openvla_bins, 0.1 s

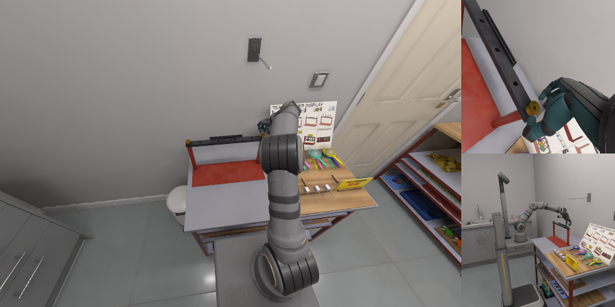R 166 -95 780, 0 68 73, -46 -65 61, 24, tips 13 13 91, 14 63 92, 6 36 62. Base. Head -8 47. Camera 1554, 0 -68 -73

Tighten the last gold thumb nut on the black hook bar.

128 129 129 128 128 128 53 128 131 127 129 124 127 128 127 126 128 128 128 128 128
